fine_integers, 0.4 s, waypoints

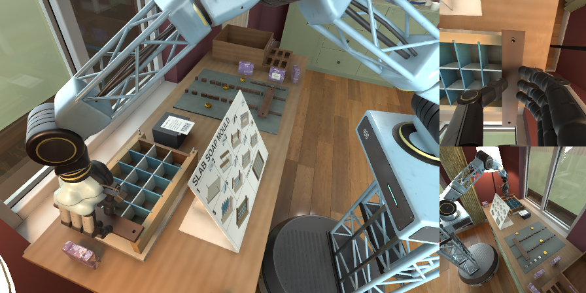R 845 231 148, 0 1 -100, 25 97 1, 18, tips 0 -22 176, 30 19 178, 0 19 178, -30 19 178. Base. Camera 549 500 726, 4 -70 -72, -99 -12 6
84491,23104,14757,-3983,-31150,-139,1775,0,-2173,17601,3034,1924,17837,0,1932,17836,-3034,1939,17840,0,0,0

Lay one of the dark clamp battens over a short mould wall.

84513,23116,13960,-3980,-31120,-167,307,0,620,16206,3034,332,17240,0,442,17242,-3034,352,17245,26,-1,3
